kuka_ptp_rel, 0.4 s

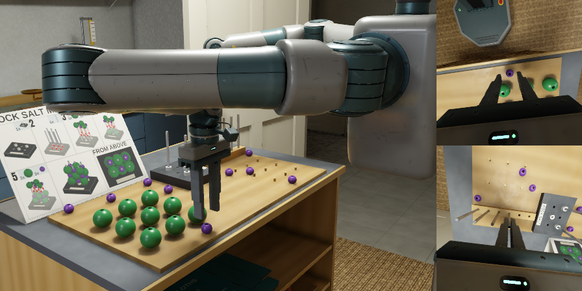R joints 96 30 -100 75 -83 84 -135, 723 -210 146, 0 0 -100, 0 100 0, 7. L joints 94 48 -109 138 -101 77 -89, 412 210 73, 0 0 -100, 0 100 0, 44. Torso joints 749. Base. Camera -219 942 502, 61 -75 -27, -78 -63 -2

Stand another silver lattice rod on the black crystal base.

R: PTP_REL {A1 1.05, A2 0.06, A3 0.44, A4 0.03, A5 0.61, A6 1.17, A7 -0.04}
R: GRIP(0.0)
